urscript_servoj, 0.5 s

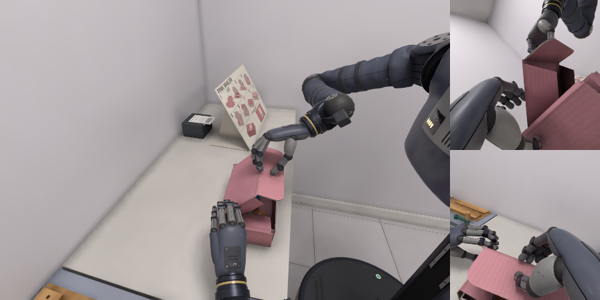R joints 62 33 -83 136 11 -81 100, 442 17 185, 25 42 -87, 96 4 29, 19, tips 15 31 123, 21 63 125, 4 68 125, -13 77 121, -27 68 109. L joints 9 20 -4 81 124 -70 -105, 516 130 92, 41 -82 -40, -2 43 -90, 64, tips 15 -7 125, 21 -87 126, 4 -86 125, -12 -87 121, -26 -83 111. Torso joints 684. Base. Camera 413 461 543, 25 -79 -56, -96 -28 -4
servoj([1.0767, 0.5827, -1.4421, 2.3658, 0.1999, -1.4216, 1.7429]) # right
rq_move(203) # right
set_thumb([0.015, 0.031, 0.123]) # right
set_index([0.021, 0.063, 0.125]) # right
set_middle([0.004, 0.068, 0.125]) # right
set_ring([-0.013, 0.077, 0.121]) # right
set_little([-0.027, 0.068, 0.109]) # right
servoj([0.1570, 0.3467, -0.0670, 1.4193, 2.1659, -1.2200, -1.8287]) # left
rq_move(84) # left
set_thumb([0.015, -0.007, 0.125]) # left
set_index([0.021, -0.087, 0.126]) # left
set_middle([0.004, -0.086, 0.125]) # left
set_ring([-0.012, -0.087, 0.121]) # left
set_little([-0.026, -0.083, 0.111]) # left
set_torso([0.684])
set_base([0.000, 0.000, 0.0000])

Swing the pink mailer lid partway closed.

servoj([1.2113, 0.9094, -1.4710, 2.3355, 0.4818, -0.8798, 1.3619]) # right
rq_move(233) # right
set_thumb([0.016, 0.039, 0.121]) # right
set_index([0.021, 0.059, 0.124]) # right
set_middle([0.004, 0.064, 0.124]) # right
set_ring([-0.013, 0.076, 0.121]) # right
set_little([-0.027, 0.067, 0.109]) # right
servoj([0.1569, 0.3463, -0.0675, 1.4187, 2.1647, -1.2200, -1.8286]) # left
rq_move(85) # left
set_index([0.021, -0.086, 0.126]) # left
set_little([-0.027, -0.087, 0.110]) # left
set_base([0.000, 0.000, -0.0004])
